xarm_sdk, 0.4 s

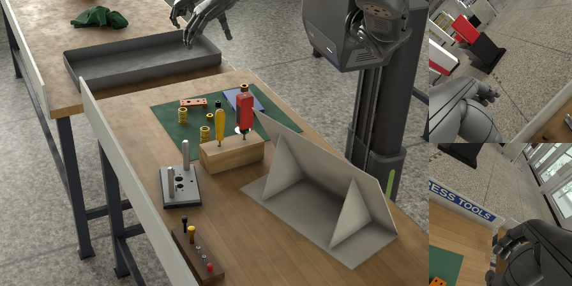R 408 -426 308, 1 0 -100, 97 -25 1, 24, tips 13 22 103, 19 58 105, 5 59 104, -8 33 55, -18 33 50. L 506 169 526, 0 0 -100, -100 0 0, 81, tips 13 10 103, 18 -89 104, 3 -90 105, -11 -90 102, -24 -88 86. Base. Camera 873 1370 1093, -25 -79 -56, -95 31 -1
right.set_servo_cartesian([408.5, -425.9, 308.4, 179.2, -0.2, 75.4])
right.set_gripper_position(254)
right.move_thumb(13.3, 21.9, 103.2)
right.move_index(19.3, 57.9, 104.7)
right.move_middle(5.1, 59.3, 104.4)
right.move_ring(-8.3, 33.5, 54.9)
right.move_little(-17.6, 32.9, 49.7)
left.set_servo_cartesian([506.5, 169.1, 525.9, 179.8, -0.1, -89.9])
left.set_gripper_position(850)
left.move_thumb(12.6, 10.3, 103.3)
left.move_index(17.7, -89.0, 104.3)
left.move_middle(3.3, -89.5, 105.2)
left.move_ring(-10.5, -90.1, 102.1)
left.move_little(-23.7, -87.9, 85.7)
base.move(0.0, 0.0, 0.0)

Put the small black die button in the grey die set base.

right.set_servo_cartesian([363.4, -428.1, 201.3, 178.7, -0.1, 65.6])
right.set_gripper_position(324)
right.move_thumb(12.3, 17.9, 105.2)
right.move_index(20.3, 60.9, 105.7)
right.move_middle(5.1, 61.3, 105.4)
right.move_ring(-8.3, 33.5, 55.0)
right.move_little(-17.6, 32.9, 50.7)
left.set_servo_cartesian([506.6, 168.3, 526.0, 179.8, 0.0, -89.9])
